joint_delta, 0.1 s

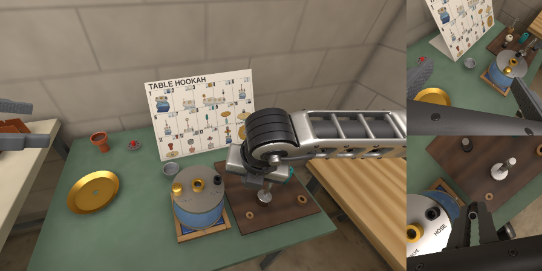R joints 78 36 -89 128 -118 96 105, 370 -111 186, 29 -9 -95, -26 -96 1, 12. L joints 8 46 37 133 -86 97 -12, 361 290 366, 58 -58 -57, -71 -71 0, 110. Torso joints 410. Base. Head 0 43. Camera 123 0 558, 73 0 -68, 0 -100 0

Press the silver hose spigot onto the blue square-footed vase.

R513424514446517503473488 L500500500500500500500500 B500500500 E499500
